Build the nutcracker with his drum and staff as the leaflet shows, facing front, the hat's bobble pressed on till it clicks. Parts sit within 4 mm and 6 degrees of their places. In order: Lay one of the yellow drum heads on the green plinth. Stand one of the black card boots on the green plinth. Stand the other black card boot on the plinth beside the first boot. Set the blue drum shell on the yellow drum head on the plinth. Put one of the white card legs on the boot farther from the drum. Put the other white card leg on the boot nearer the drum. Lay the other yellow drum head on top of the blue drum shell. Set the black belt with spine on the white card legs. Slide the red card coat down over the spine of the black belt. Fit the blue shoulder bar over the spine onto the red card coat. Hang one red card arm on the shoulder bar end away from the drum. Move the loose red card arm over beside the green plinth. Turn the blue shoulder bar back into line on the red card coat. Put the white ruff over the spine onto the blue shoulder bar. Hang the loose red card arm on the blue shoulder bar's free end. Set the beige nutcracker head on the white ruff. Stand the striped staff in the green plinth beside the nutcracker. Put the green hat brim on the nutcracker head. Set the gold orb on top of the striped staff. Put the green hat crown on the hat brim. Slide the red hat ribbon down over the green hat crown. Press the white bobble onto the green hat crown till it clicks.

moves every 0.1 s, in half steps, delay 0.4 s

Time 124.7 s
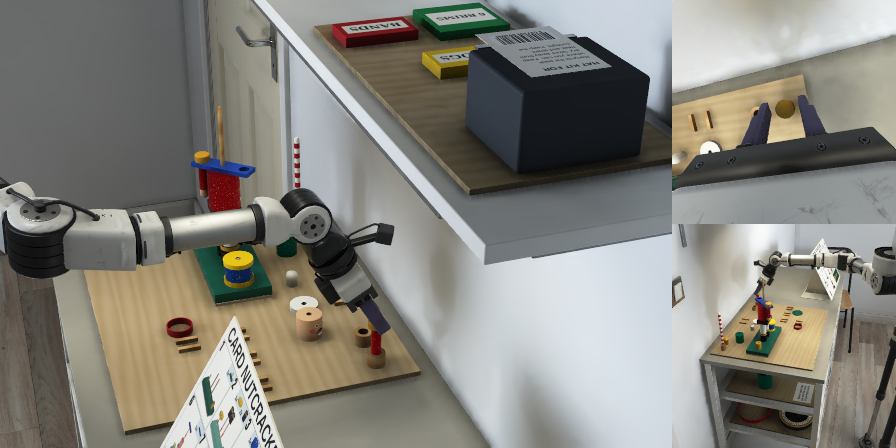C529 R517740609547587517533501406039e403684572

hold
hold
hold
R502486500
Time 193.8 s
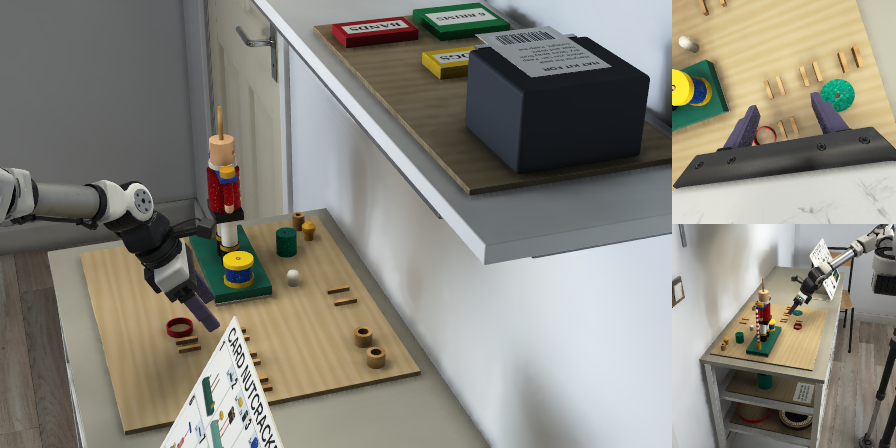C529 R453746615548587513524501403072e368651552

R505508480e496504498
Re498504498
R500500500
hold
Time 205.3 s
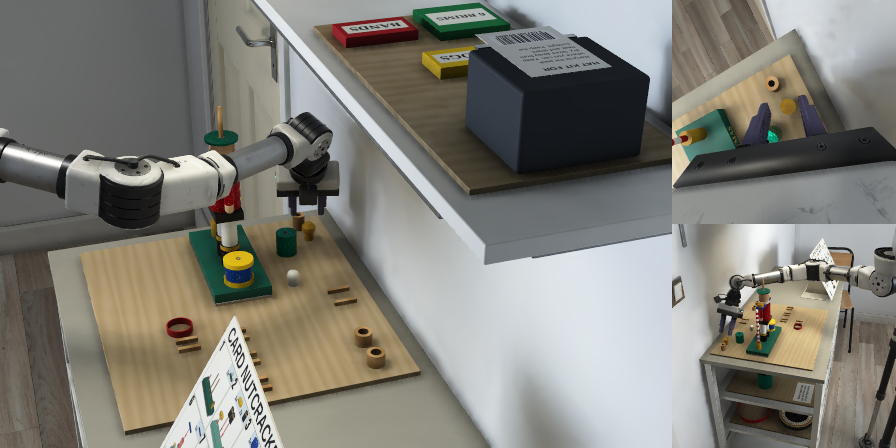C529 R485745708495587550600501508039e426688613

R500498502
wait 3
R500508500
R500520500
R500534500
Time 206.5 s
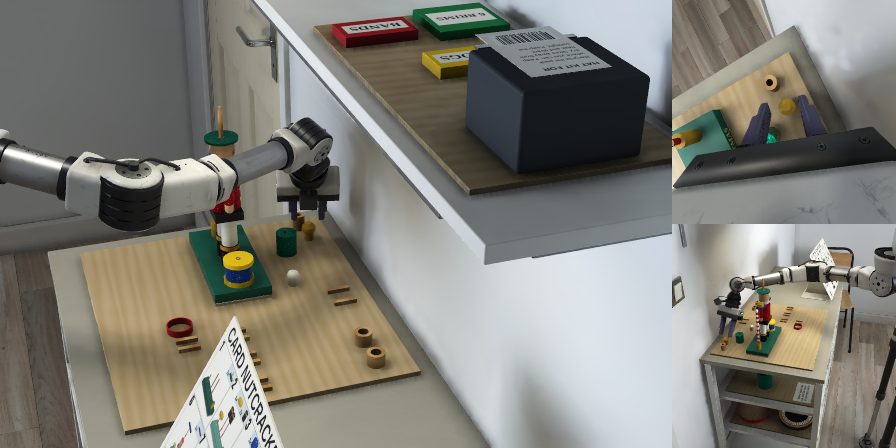C529 R485750708496587550600501507039e425691614

hold
R498500498500500500483
hold
R500500500
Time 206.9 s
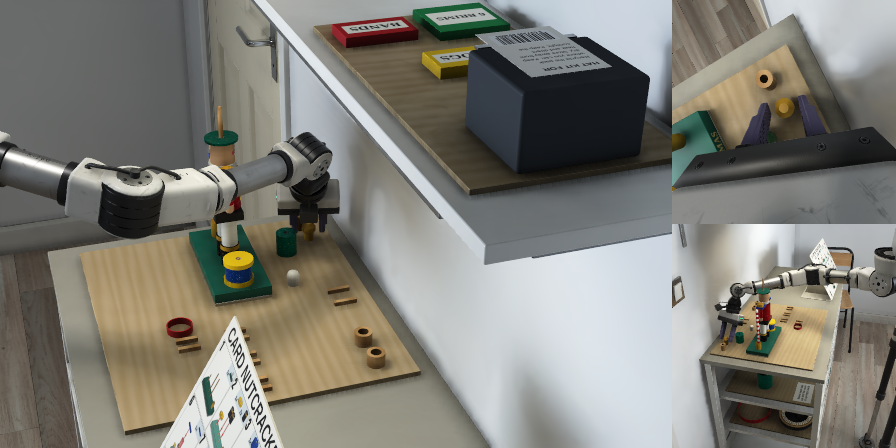C529 R485755709496587550600500507039e425692614

hold
hold
hold
R500500500500500500497
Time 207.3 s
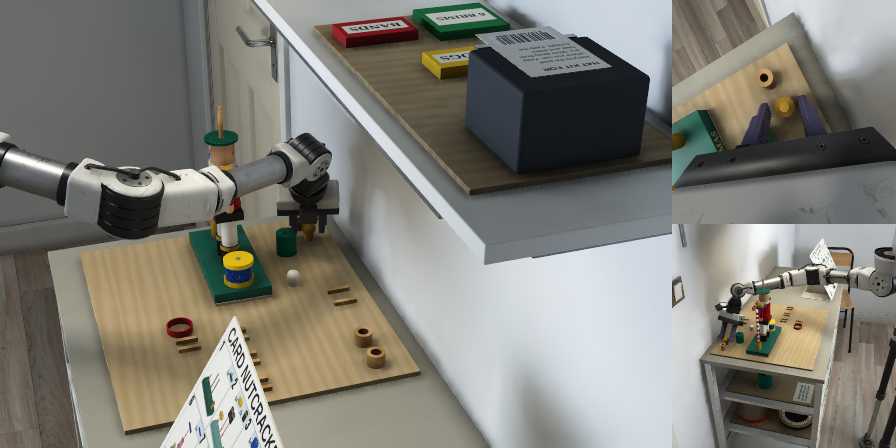C529 R485755708496587550600500507031e425692614

hold
hold
R498486502
R494468504500502500500
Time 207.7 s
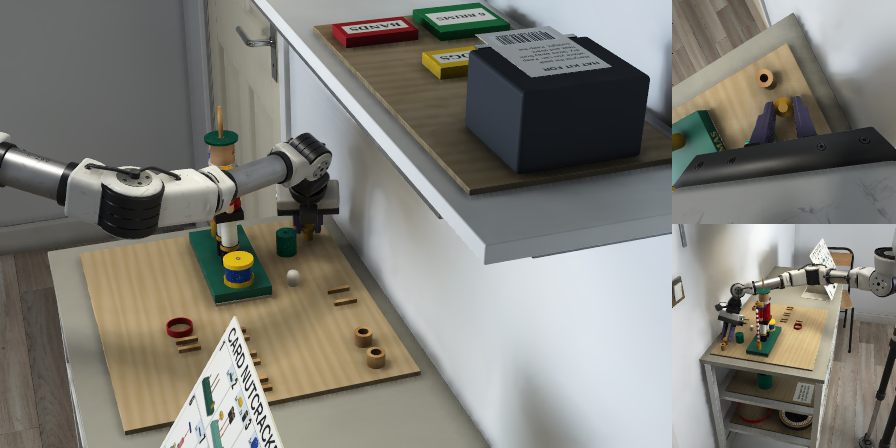C529 R485755708496587550600500507025e425692614

R483444511500508500500
R473426520500516500500
R466416526500526500500
R464412526500534500500
R462410526500536500500
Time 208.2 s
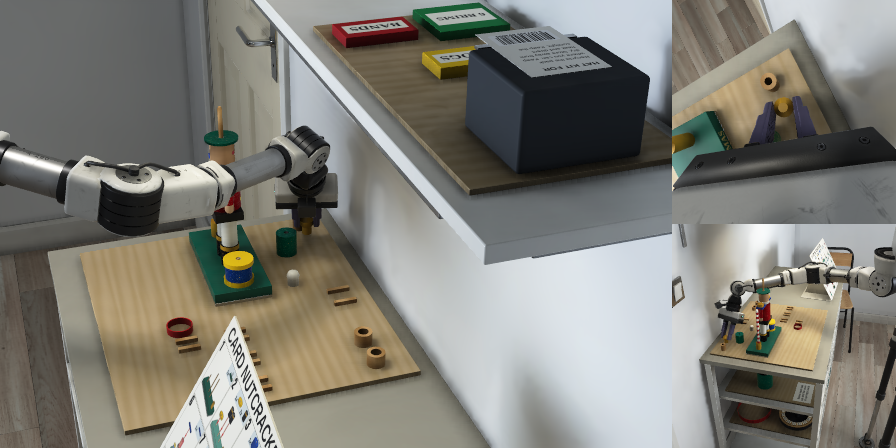C529 R484750709497587550600500506025e425691613

R462408524500536500500
R460408523502536500500
R456412521502536502500
R451416513500536502500
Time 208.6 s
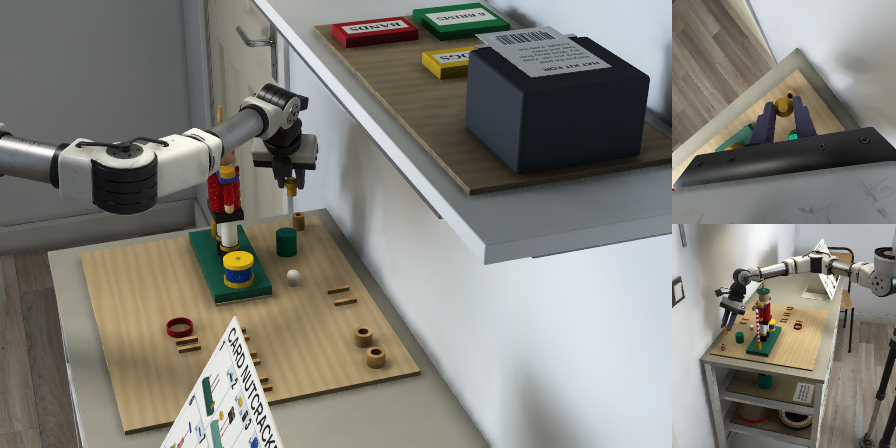C529 R475729715509587549598500482025e425675607

R448424504500534500500
R454442497500526500500
R462464491500520502500e491470491
R467474488500518502500
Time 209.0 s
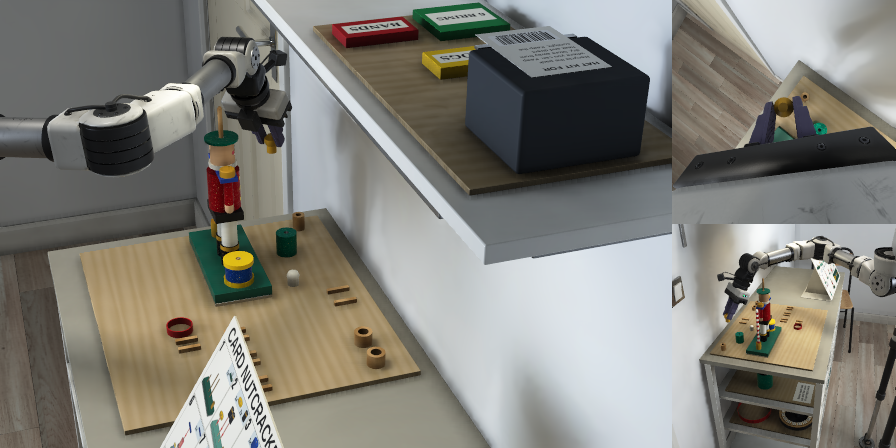C529 R467712718520587546591500459025e424663606

R463480479500518500500
R453480457500524500500
R442484434500530500500
R445494420500532500500
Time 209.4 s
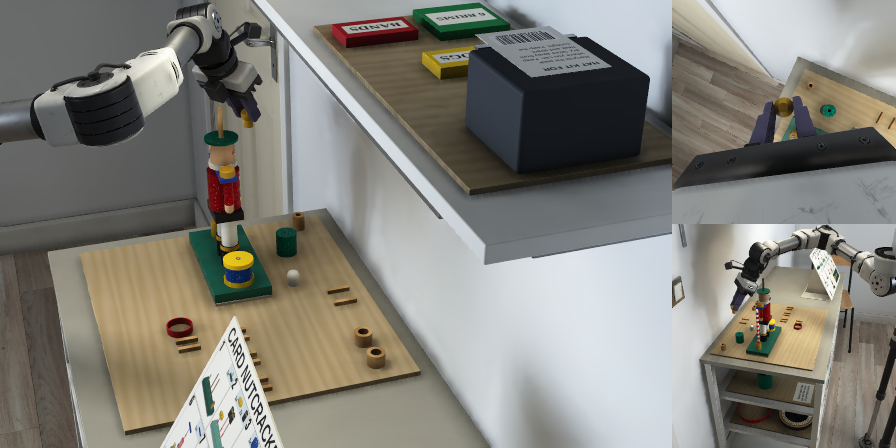C529 R458701717529587541582500443025e422651605

R453504421500532500500e466494444
R466510438500526502500e483524457
R481508461500516502500e492524471
R491504479
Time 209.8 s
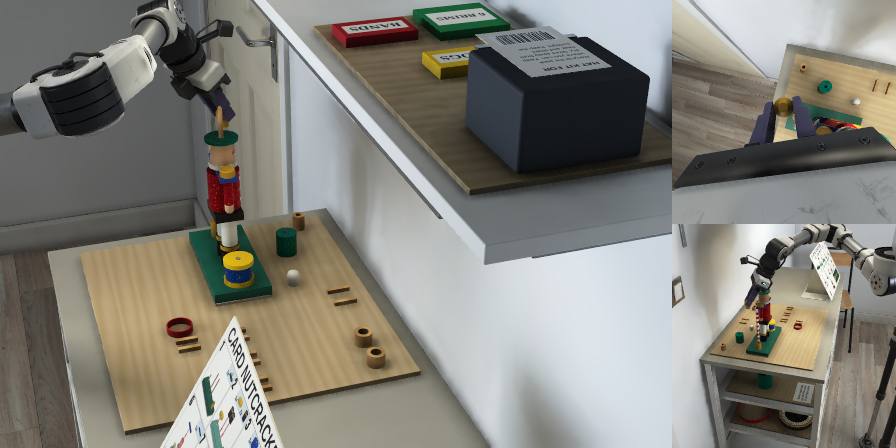C529 R446697704538586534567500426025e414642594

hold
hold
hold
hold
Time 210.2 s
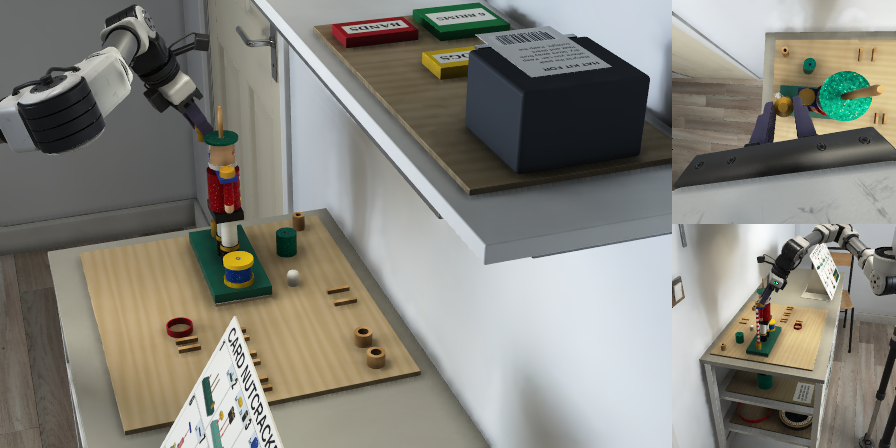C529 R441698694542586529557500418025e412646588

R507502513
R512504525
R516508529
R514508525500502500500
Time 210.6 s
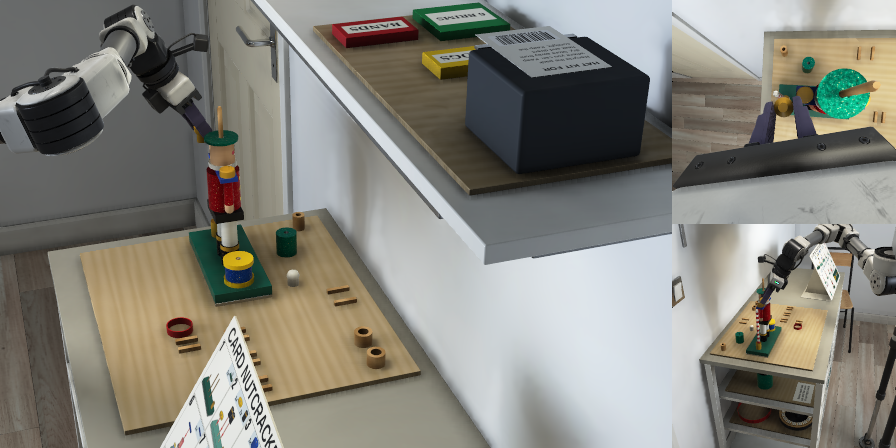C529 R441698694541586528557500418025e411646587

R509512515
R504514506
R500516502
R500514500
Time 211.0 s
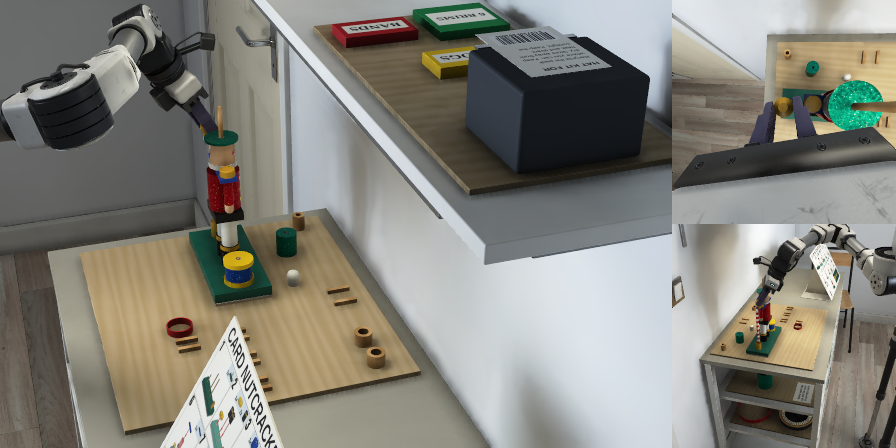C529 R444700700541587528556500417025e415646593

hold
hold
hold
R500506500
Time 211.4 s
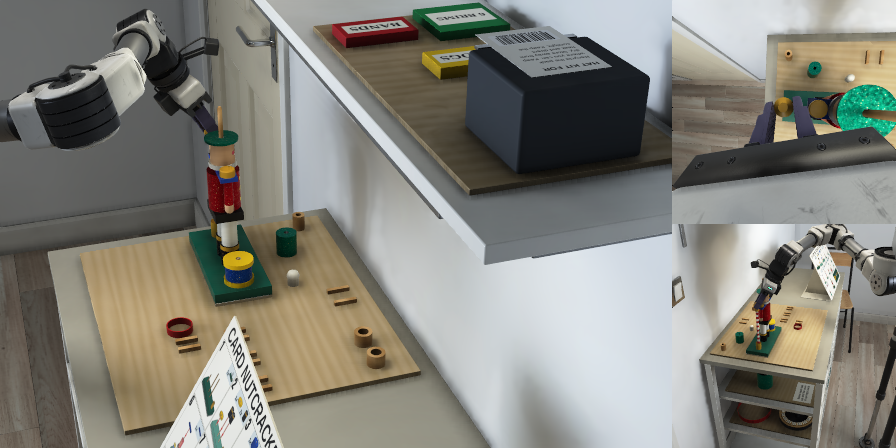C529 R444703700541587528556500417025e416647594

R500512500
R500510500
hold
hold
R500500500500500500513
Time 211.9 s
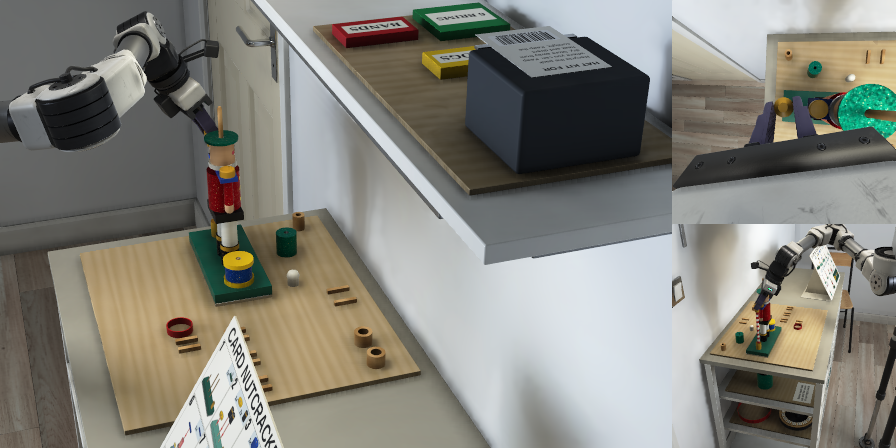C529 R444704700541587528556500417025e416648594

hold
hold
hold
hold
hold
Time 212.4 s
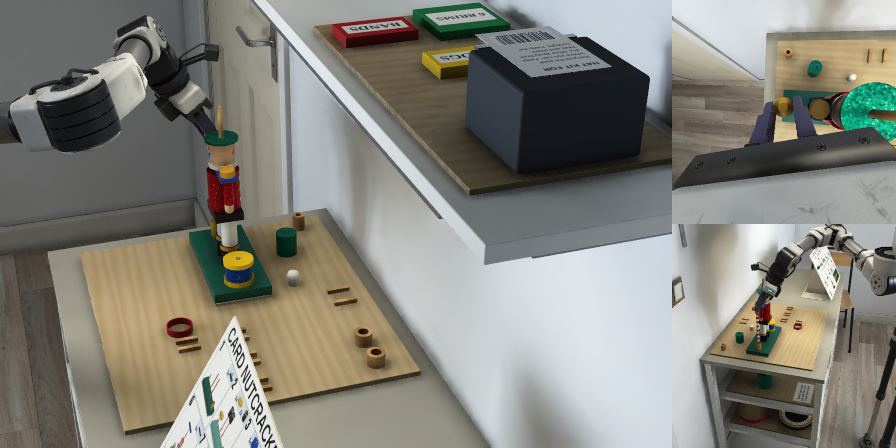C529 R444705700542587528556500417025e416648594

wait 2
R506494504
R517490511500500500514
R540496527
R565506541
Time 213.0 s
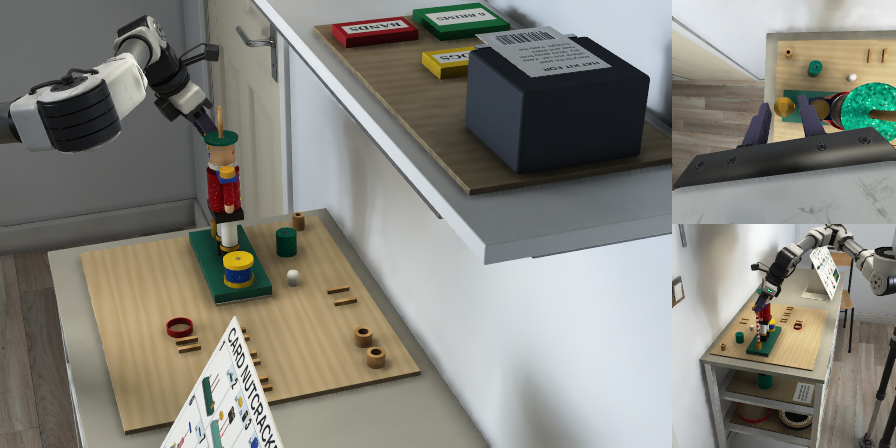C529 R444705700542587528556500417038e416648594

R579512549
R577512547500498500500
R558510536500494500500
R539510523500490498500
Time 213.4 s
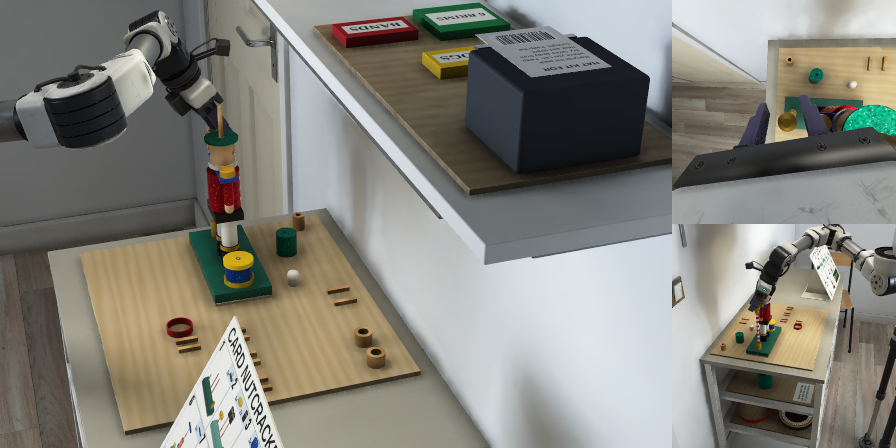C529 R452704706541587528556500417052e419649599

R531510516500480498500
R529512514500470500500
R527518512500466500500
R527522510502464500500
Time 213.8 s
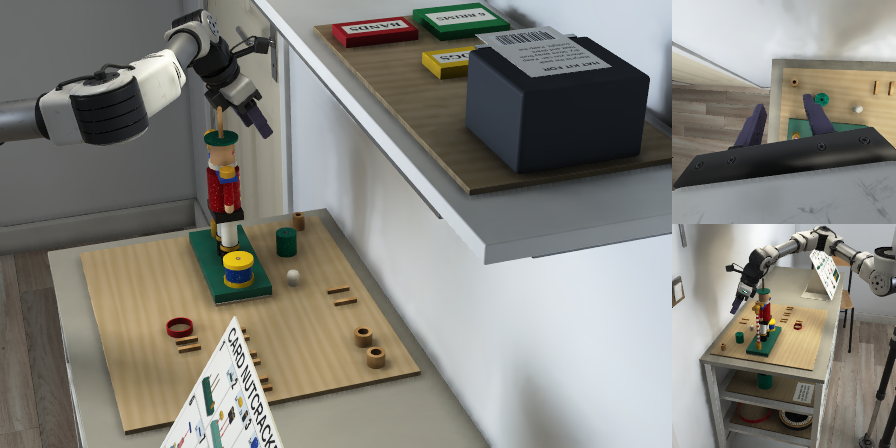C529 R465706714540587529558500419052e423652607

R526524504502462500500
R522528499500462500500
R518528495500466498500
R513526493500468498500
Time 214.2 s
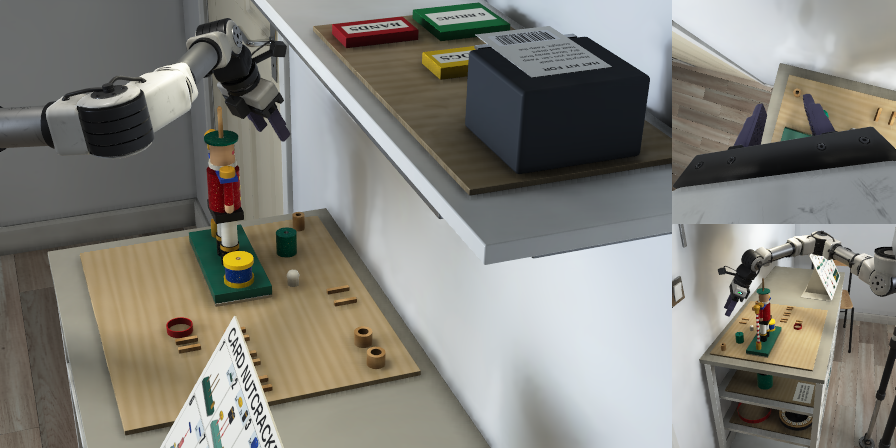C529 R471710717531587538577500436052e425659608

R509522491500474500500
R505520490500478500500
R503524486500474500500
R503530484500468500500
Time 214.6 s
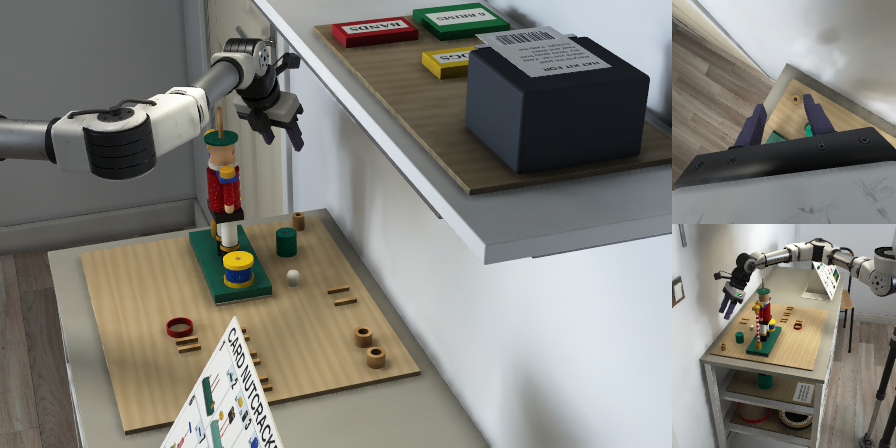C529 R475716716521587545591500459052e425667607

R503532480500464500500
R501532478500462502500
R499532478500462502500
R499532478500462500500
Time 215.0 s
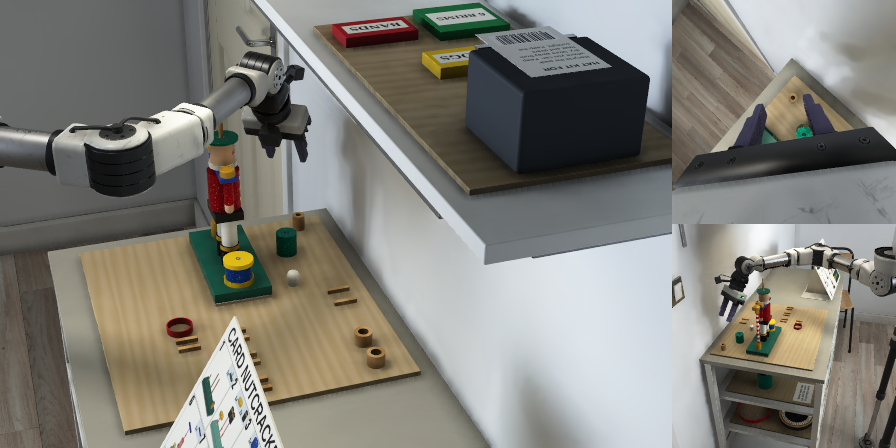C529 R476721714513587548597500475052e425671606

R498532476500462500500
R496530476500464500500
R495526478500468500500
R495524478500474500500
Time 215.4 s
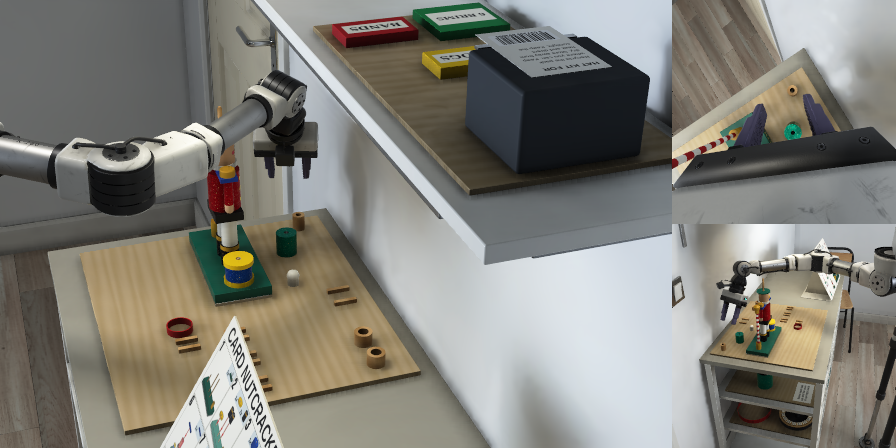C529 R477729709496587550600501506052e425680607

R496532470500484500500
R497542460
R497540462500498500500
R498530472
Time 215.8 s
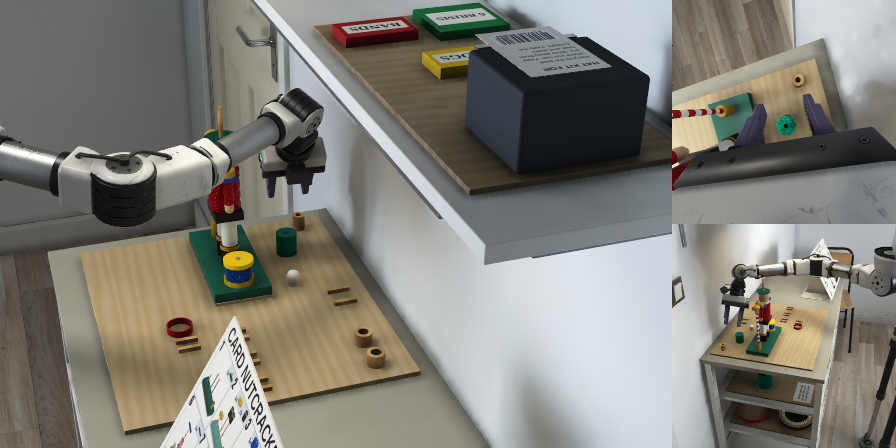C529 R476734704485586548596501528052e425684608

R499516486
hold
hold
hold
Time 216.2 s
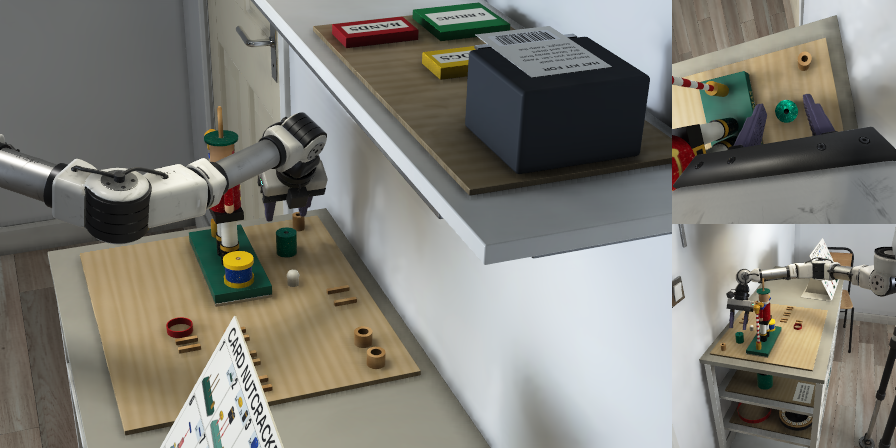C529 R475742697483586547594500533052e423688604

hold
R500510500
R500522500
R500536500
R502544498
R500540498
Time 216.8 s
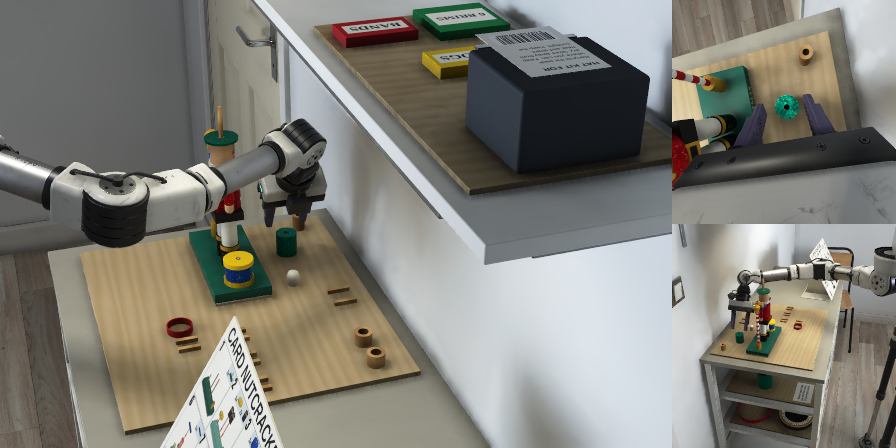C529 R475743696483586547594500533052e422689603

R500528500
R500514500498500498500
hold
hold
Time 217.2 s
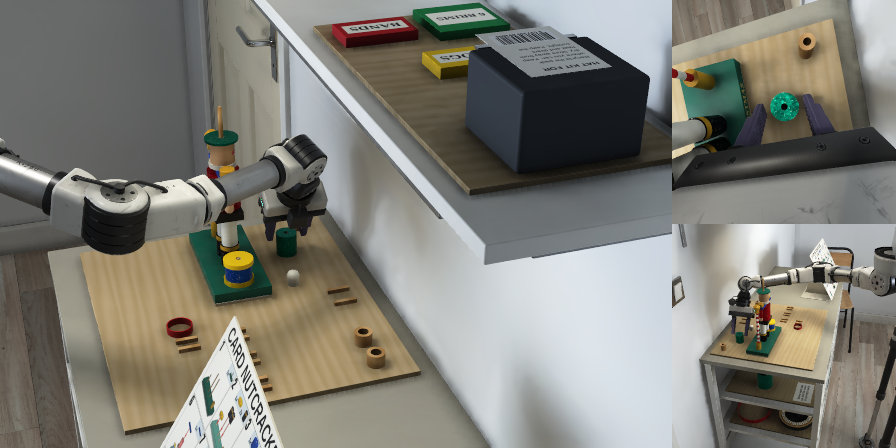C529 R475751695483586547594501533052e422693604

R500500500500500500483
hold
hold
hold
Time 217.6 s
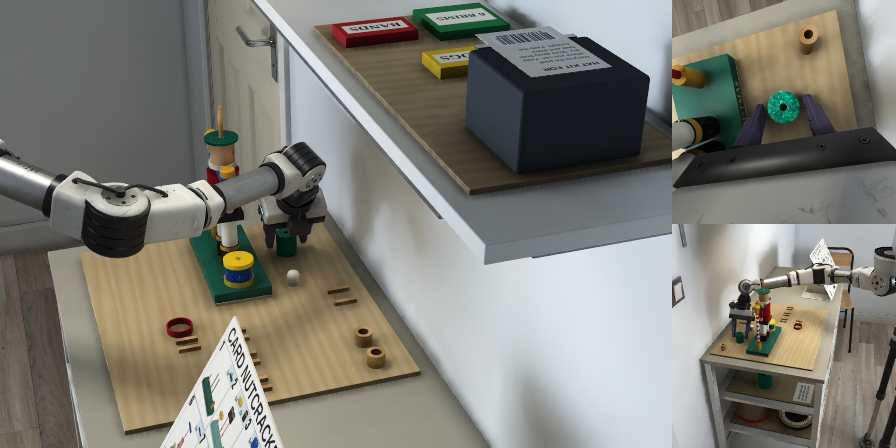C529 R475754695484587547594500533052e421694604

hold
hold
R500484496500500500497
R501466492
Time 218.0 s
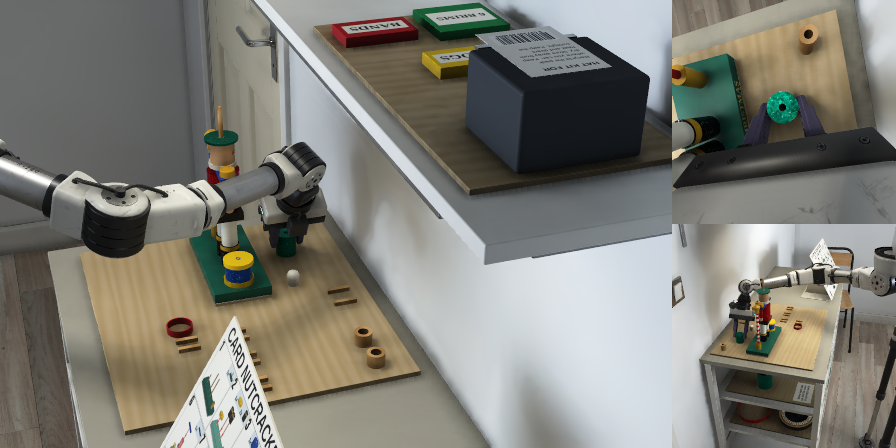C529 R475754695484587547594500533037e421694604

R501444480
R500428468
R499414458
R499408456502502500500
R497404456502510500500
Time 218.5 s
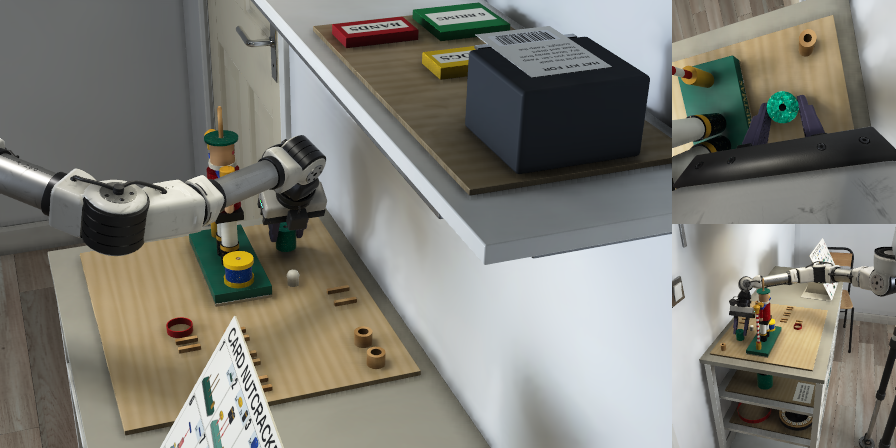C529 R475747693484587547594500533037e421691602

R495406456500518502500
R491406457500524502500
R487408459500526500500
R482420465500524500500
